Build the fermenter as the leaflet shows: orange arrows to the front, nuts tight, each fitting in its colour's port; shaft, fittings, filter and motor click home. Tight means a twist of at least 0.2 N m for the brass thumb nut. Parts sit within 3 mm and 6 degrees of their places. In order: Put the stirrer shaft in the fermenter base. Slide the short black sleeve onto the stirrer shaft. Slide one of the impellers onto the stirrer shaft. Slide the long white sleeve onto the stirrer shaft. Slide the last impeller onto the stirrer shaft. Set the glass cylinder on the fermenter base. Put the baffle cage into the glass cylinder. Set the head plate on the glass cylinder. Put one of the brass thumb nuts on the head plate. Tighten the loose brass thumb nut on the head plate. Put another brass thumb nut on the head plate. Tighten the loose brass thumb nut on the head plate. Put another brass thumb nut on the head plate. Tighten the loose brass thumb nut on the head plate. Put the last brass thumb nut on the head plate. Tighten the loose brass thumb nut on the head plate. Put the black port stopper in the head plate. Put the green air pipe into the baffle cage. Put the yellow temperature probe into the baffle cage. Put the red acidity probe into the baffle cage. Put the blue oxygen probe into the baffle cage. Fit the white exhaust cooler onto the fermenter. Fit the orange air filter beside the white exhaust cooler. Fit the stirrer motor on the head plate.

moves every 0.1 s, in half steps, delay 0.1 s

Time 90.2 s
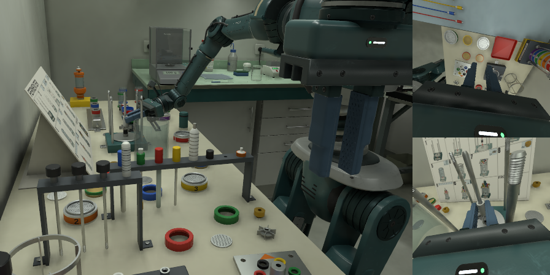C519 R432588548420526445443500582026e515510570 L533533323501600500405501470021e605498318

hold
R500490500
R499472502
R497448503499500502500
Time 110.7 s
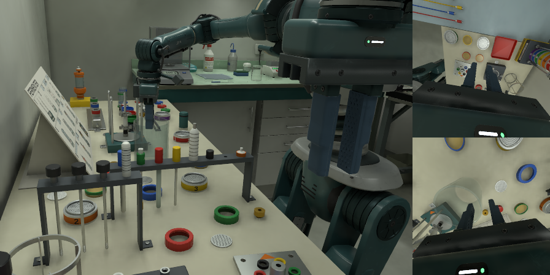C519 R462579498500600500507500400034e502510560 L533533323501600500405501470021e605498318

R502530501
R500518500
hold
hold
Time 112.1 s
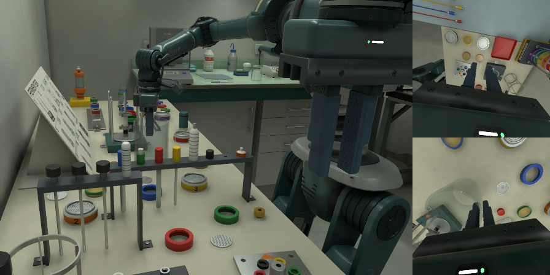C519 R462584498500600500507500400010e502511560 L533533323501600500405501470021e605498318

hold
R500500500500500500497
hold
hold
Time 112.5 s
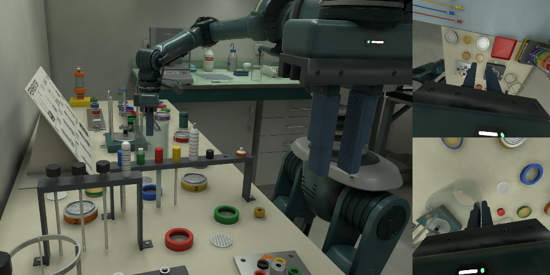C519 R463584498500600500507500400005e502511560 L533533323501600500405501470021e605498318

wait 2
R500470500
R500438500
R498406499
R498392501
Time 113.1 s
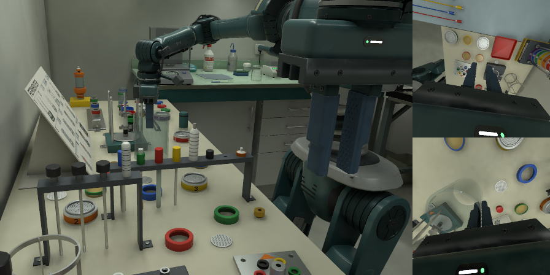C519 R463573498500600500507500400005e502508561 L533533324501600500405501470021e605498318

R498386499e499468502
R498388501e495470497
R495388503502504501500e493472496
R490390509502508501500e493476496
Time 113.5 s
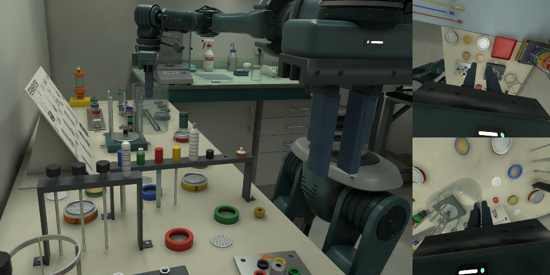C519 R462549499500600500506500400005e502502562 L533533323501600500405501470021e605498318

R475398523502516499500e494476493
R461412539500528500500e497478497
R445436556501540502500
R434458571502548501500
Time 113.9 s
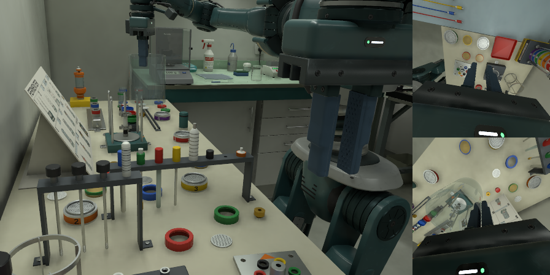C519 R455531506500600500487500401005e502498561 L533533323501600500405501470021e605498318

R427480577502554499500
R424492580502556501500
R424498580502556501500
R426498580502556501500
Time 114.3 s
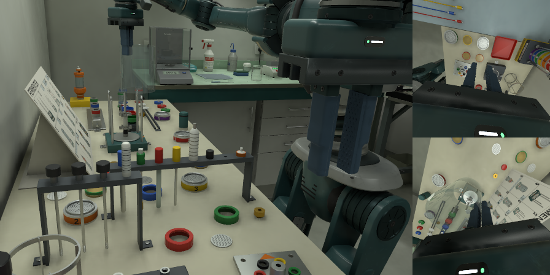C519 R439528523500600499449500414005e500498560 L533533323501600500405501470021e605498318

R429498577502552501500
R434500571502548501500
R445502558502540501500
R457504542504532499500
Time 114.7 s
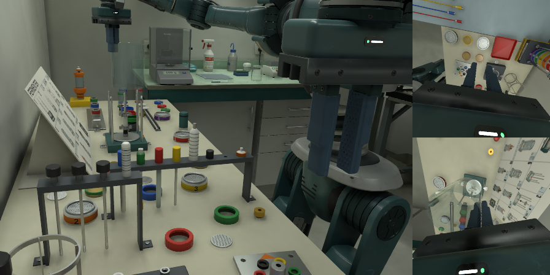C519 R426528538500600499423499437005e495497555 L533533324501600500405501470021e605498318

R474510526504518499500
R489516511502508499500
R497514505
hold
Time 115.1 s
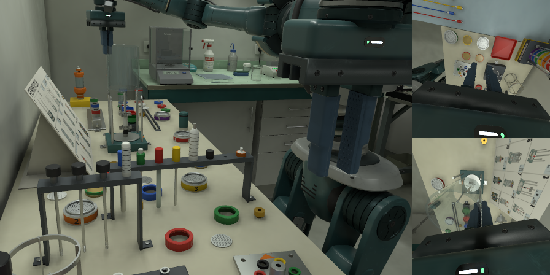C519 R422531542500600500417500444005e494497553 L533533324501600500405501470021e605498318

hold
hold
hold
R504524499
R506556500499500498500
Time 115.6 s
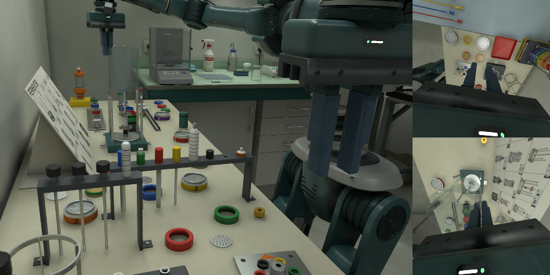C519 R422533541500600500417500444005e494498553 L533533323501600500405501470021e605498318

R505580503
R503590503
R502594501e510522508
R504594501
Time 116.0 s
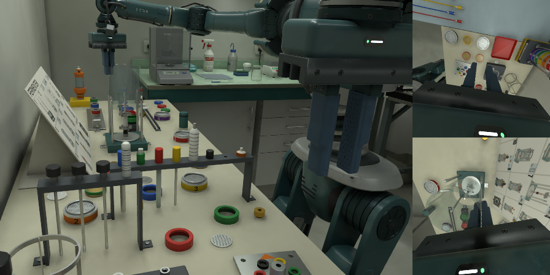C519 R423552542500600499417499444005e496503556 L533533324501600500405501470021e605498318

R502586499
R502576499
R502556499
R502538499
